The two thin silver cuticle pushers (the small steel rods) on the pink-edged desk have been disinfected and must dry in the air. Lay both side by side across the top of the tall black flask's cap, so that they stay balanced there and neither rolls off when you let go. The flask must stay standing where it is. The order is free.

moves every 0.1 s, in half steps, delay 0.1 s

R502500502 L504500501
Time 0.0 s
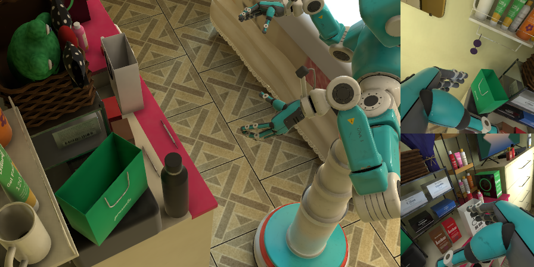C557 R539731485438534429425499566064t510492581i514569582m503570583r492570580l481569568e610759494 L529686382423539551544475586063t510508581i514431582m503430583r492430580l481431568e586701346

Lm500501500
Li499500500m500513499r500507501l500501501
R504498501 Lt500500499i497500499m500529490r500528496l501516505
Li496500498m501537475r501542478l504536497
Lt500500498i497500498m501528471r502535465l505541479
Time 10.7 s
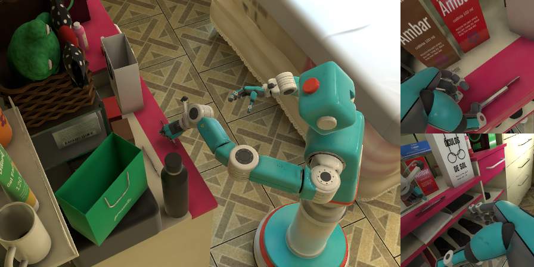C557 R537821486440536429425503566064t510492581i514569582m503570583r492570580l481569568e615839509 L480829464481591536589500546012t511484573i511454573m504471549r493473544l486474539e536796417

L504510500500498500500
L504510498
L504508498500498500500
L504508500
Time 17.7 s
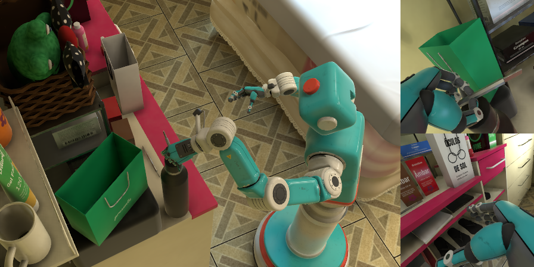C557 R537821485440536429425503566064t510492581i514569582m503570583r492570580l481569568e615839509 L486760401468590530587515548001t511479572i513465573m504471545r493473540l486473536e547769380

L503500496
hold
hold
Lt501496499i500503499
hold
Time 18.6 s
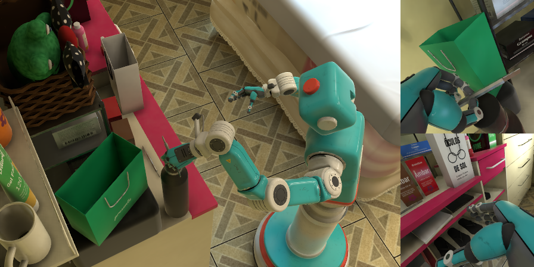C557 R537821485440536429425503566064t510492581i514569582m503570583r492570580l481569568e615839509 L486761400469590530587514547001t511478572i512465574m504471545r493473540l486473536e547769380

hold
L502500500
L500504498
L498508498
L498510496
L500508498
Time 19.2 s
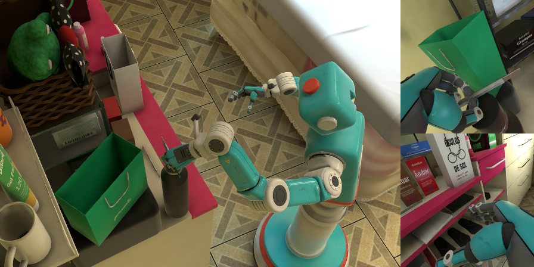C557 R537821485440536429425503566064t510492581i514569582m503570583r492570580l481569568e615839509 L485762400469590530587514547001t511478572i512465574m504471545r493473540l486473536e546770379

L502508498
L502508500
L502506500
L502504500
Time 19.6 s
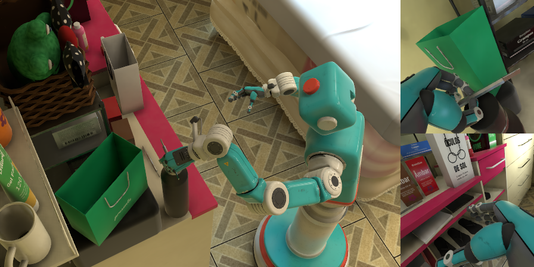C557 R537821485440536429425503566064t510492581i514569582m503570583r492570580l481569568e615839509 L485764400469590530587514547001t511478572i512465574m504471545r493473540l486473536e546771378

L504504500
L504504500
L504504500
L502504500
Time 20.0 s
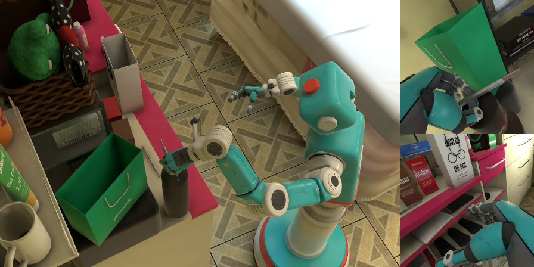C557 R537821485440536429425503566064t510492581i514569582m503570583r492570580l481569568e615839509 L485765400469590530587514547001t511478572i512465574m504471545r493473540l486473536e546772377

L502504500
L502506500
L502498500
hold
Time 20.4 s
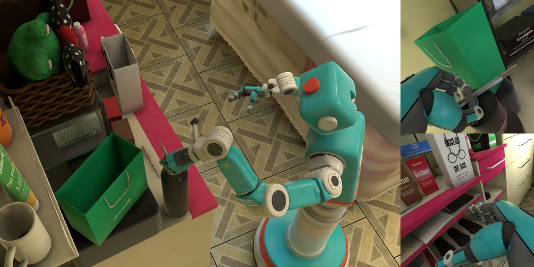C557 R537821485440536429425503566064t510492581i514569582m503570583r492570580l481569568e615839509 L485765400469590530587514547000t512478571i512464574m504471545r493473540l486473536e546772377

hold
L504500500i501505497
hold
hold
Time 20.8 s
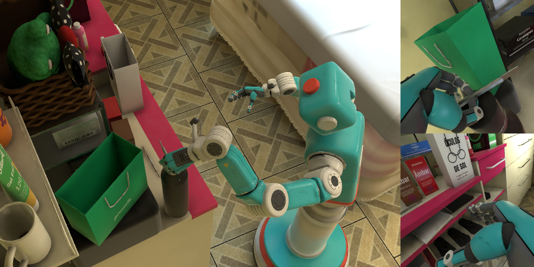C557 R537821485440536429425503566064t510492581i514569582m503570583r492570580l481569568e615839509 L485765400469590530587514547000t512478572i512464574m504471545r493473540l486473536e546772377

hold
L502498500t499498499i500503498
Lt500499500i500501500
Lt500501500i500499500
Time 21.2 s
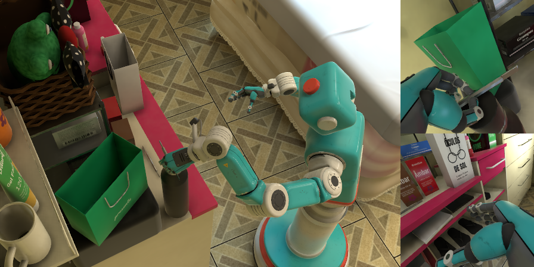C557 R537821485440536429425503566064t510492581i514569582m503570583r492570580l481569568e615839509 L485765400469590530587514547001t511478572i512464574m505471545r493473540l486473536e546772377

L504498500t501503500i500497500
Lt500504500i500496499
hold
Lt500499500i500496500m500500502r500500501l500500501
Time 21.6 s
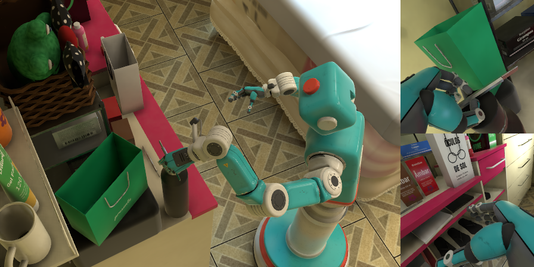C557 R537821485440536429425503566064t510492581i514569582m503570583r492570580l481569568e615839509 L485765400469590530587514547006t512482572i512461573m504471545r493473540l486473536e546772378

Lt500498500m500500503r500501502
hold
Lm500500502r500501502l500500501
Li499500499l500500501
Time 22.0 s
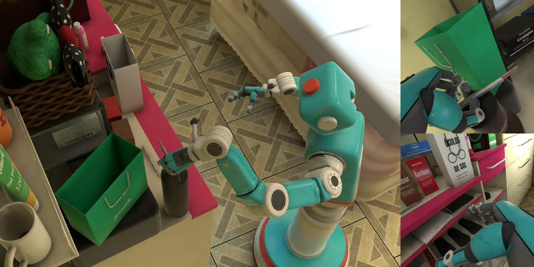C557 R537821485440536429425503566064t510492581i514569582m503570583r492570580l481569568e615839509 L485765400469590530587514547005t512480572i512458574m504471548r493474542l485473537e546772378

Lm500500501
Lr500500501l501501502
hold
hold
L504490500
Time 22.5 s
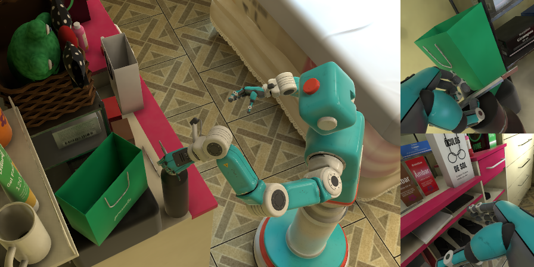C557 R537821485440536429425503566064t510492581i514569582m503570583r492570580l481569568e615839509 L485765400469590530587514547005t512480572i511458573m505471549r493474543l486474539e546772378

L504480501
L502470504
L499466508500500502500
L492468531503498508500
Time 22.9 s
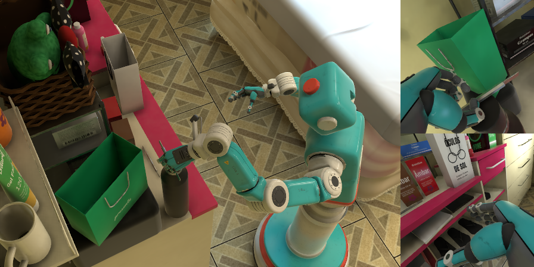C557 R537821485440536429425503566064t510492581i514569582m503570583r492570580l481569568e615839509 L485760400469590530587514547005t512480572i511458573m505471549r493474543l486474539e546768382

L483476559506494513500
L476486580510492519500
L473494588511492521500
L473508592513492521500
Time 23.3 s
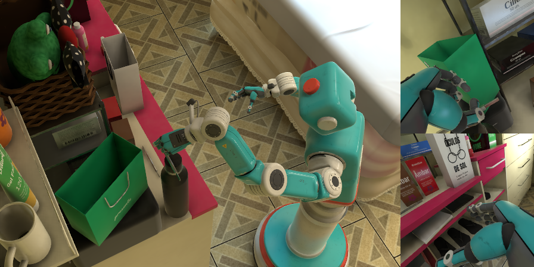C557 R537821485440536429425503566064t510492581i514569582m503570583r492570580l481569568e615839509 L480756413459585533583520552005t512480572i511458573m505471549r493474543l486474539e544766393

L475526590512492519500t499504500i499496500
L483554575512494515500
L491580556511494509500e477542493
L498598534510496501500i500499500e479544478
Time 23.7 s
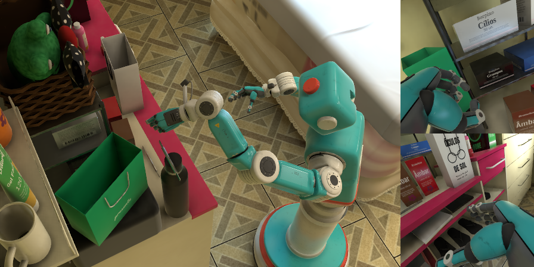C557 R537821486440536429425503566064t510492581i514569582m503570583r492570580l481569568e615839509 L475763430448577537578525558010t511483572i511455573m504471549r493474543l486474539e540772396

L505604522507498495500
L508608515505498491500
L506608515502498488500
L506606517500500482500
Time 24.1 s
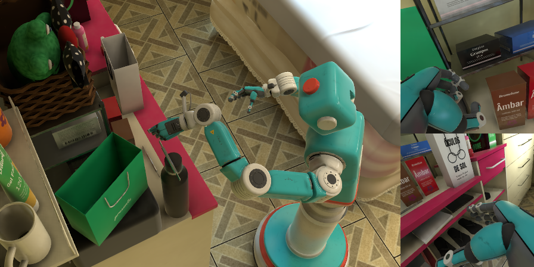C557 R537821485440536429425503566064t510492581i514569582m503570583r492570580l481569568e615839509 L475785435450577539577520560011t511484572i511454573m504471549r493474543l486474539e537782392

L504606518497502478500
L504604516495502476500
L499600512493502477500e491532523
L493590507494504481500
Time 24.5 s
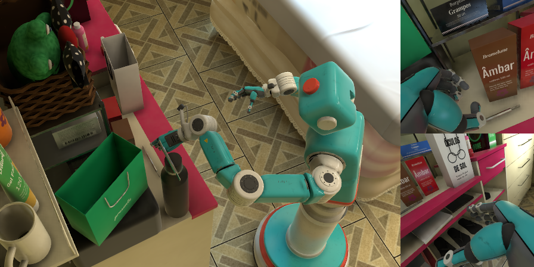C557 R537821485440536429425503566064t510492581i514569582m503570583r492570580l481569568e615839509 L475807439462585538580509560011t511484572i511454573m504471549r493474543l486474539e534790394

L486582502494504483500
L479572497494502487500
L477562493495502489500
L481546492497502492500
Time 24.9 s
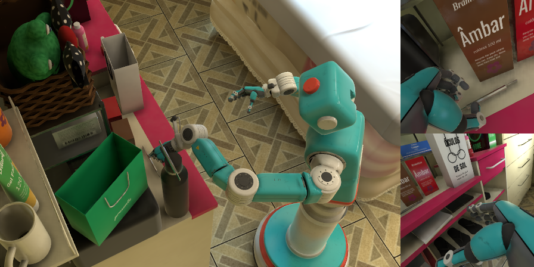C557 R537821485440536429425503566064t510492581i514569582m503570583r492570580l481569568e615839509 L472824439473590534582502558011t511484572i511454573m504471549r493474543l486474539e534796399

L487530494497500494500
L496514497
hold
L504500498
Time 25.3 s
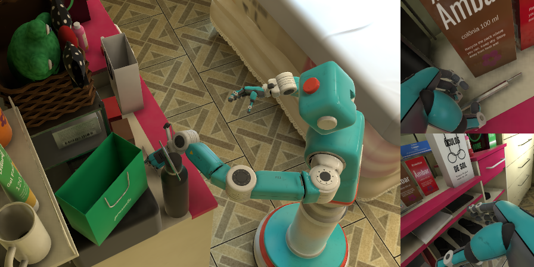C557 R537821485440536429425503566064t510492581i514569582m503570583r492570580l481569568e615839509 L469830439477592533582500557011t511484572i511454573m504471549r493474543l486474539e534798402

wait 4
L503498496
hold
hold
L504498498
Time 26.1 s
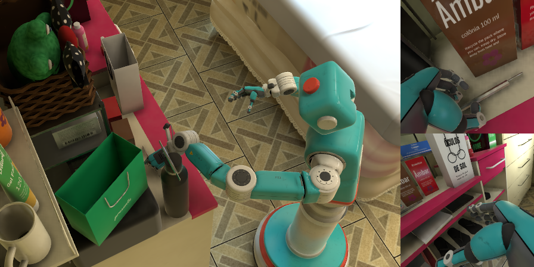C557 R537821485440536429425503566064t510492581i514569582m503570583r492570580l481569568e615839509 L469830438477592533582500557011t511484572i511454573m504471549r493474543l486474539e533798402

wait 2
L504500500
L500504500
L498506502
L496508502
L498508502
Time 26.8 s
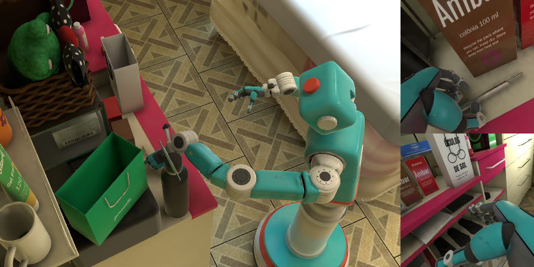C557 R537821485440536429425503566064t510492581i514569582m503570583r492570580l481569568e615839509 L468831439477592533582500557011t511484572i511454573m504471549r493474543l486474539e534799404

L500508502502500500500
L500506502
L500508500
L502508498
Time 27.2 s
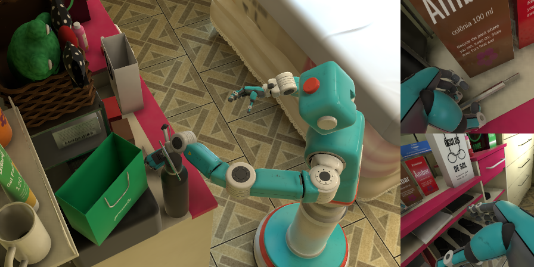C557 R537821485440536429425503566064t510492581i514569582m503570583r492570580l481569568e615839509 L467833440477591534582500557011t511484572i511454573m504471549r493474543l486474539e534800406

L502508498
L504508500
L504506500
L506506497
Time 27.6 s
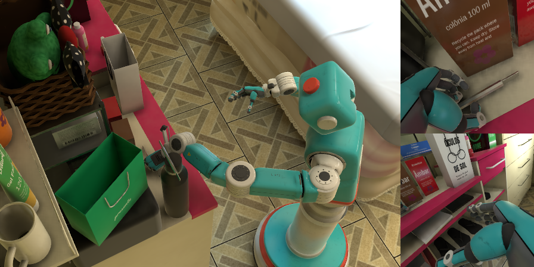C557 R537821485440536429425503566064t510492581i514569582m503570583r492570580l481569568e615839509 L467835440477591534582500557011t511484572i511454573m504471549r493474543l486474539e534801406

L506506497
L506506497
L504506498
L504506498
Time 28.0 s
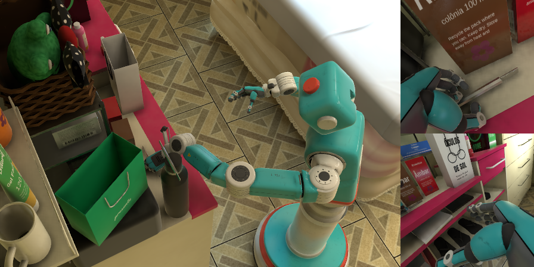C557 R537821485440536429425503566064t510492581i514569582m503570583r492570580l481569568e615839509 L467836440477591534582500557011t511484572i511454573m504471549r493474543l486474539e534801406

L506498497
hold
L504498498
hold
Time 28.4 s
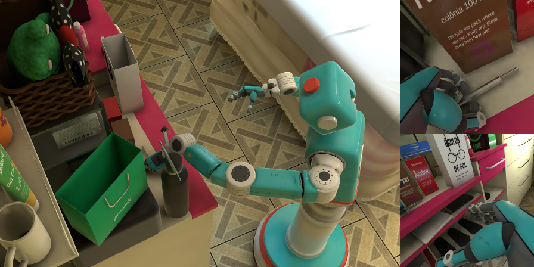C557 R537821486440536429425503566064t510492581i514569582m503570583r492570580l481569568e615839509 L467836440477591533582500557011t511484572i511455573m504471549r493474543l486474539e534801406

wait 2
Lt500494500i500504500
L504500498
Li500505500
Li500504500
